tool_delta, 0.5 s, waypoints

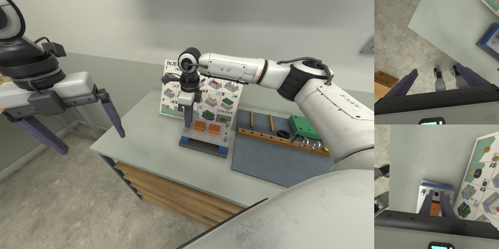R 7 386 408, -1 100 1, 26 0 96, 23. L -250 265 209, 0 100 0, 92 0 40, 128. Base. Camera 488, 0 70 71, 100 0 0

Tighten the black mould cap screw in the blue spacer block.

R500501500500500374500 L500500500 B500500500
